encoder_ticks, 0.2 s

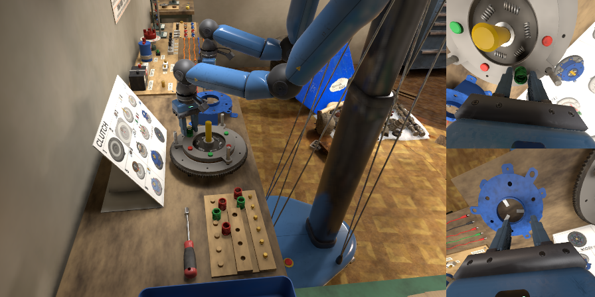R joints 14 -2 108 0 -106 -6, 409 -298 166, 0 0 -100, 14 99 0, 42. L joints -31 22 68 0 -91 -32, 500 -35 121, 0 0 -100, 89 45 0, 34. Torso joints 836. Base. Camera 476 855 742, -9 -78 -63, -99 10 1
2209,2025,3279,2048,841,1981,42,1697,2302,2822,2049,1018,1682,34,836,0,0,2048

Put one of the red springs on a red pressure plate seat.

2209,2024,3280,2048,840,1981,42,1697,2298,2857,2049,988,1682,34,836,0,0,2048
